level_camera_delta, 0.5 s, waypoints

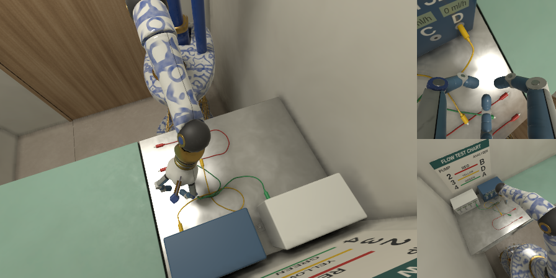R -128 635 132, -31 91 -27, -75 -6 66, 30, tips 0 -23 133, 20 12 132, -20 11 132. Base. Camera 731, -4 90 43, 100 4 0

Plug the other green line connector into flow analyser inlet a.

R507499557506578495501t500499500i500500500m500500500 B500500500
